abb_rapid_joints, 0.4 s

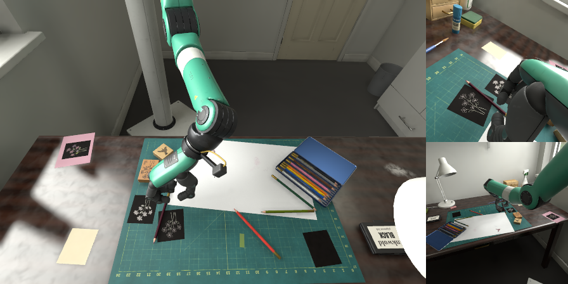R joints 30 31 59 -36 -87 102, 586 -430 798, 14 -6 -99, -61 -79 -4, 8, tips 24 38 133, 26 78 135, 8 55 93. Camera 824 -549 1341, -43 48 -76, 72 69 3
MoveAbsJ [29.7,30.5,58.5,-35.7,-86.9,102.5], vmax, fine, tool0;
g_MoveTo 7.5;
Set_thumb [24.2,38.3,133.3];
Set_index [26.3,77.8,135.2];
Set_middle [8.5,54.6,93.1];

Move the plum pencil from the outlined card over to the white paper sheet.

MoveAbsJ [30.9,36.5,45.9,-37.2,-89.2,116.0], vmax, fine, tool0;
Set_thumb [24.2,38.5,133.2];
Set_index [26.3,77.4,135.2];
Set_middle [9.1,54.6,92.8];
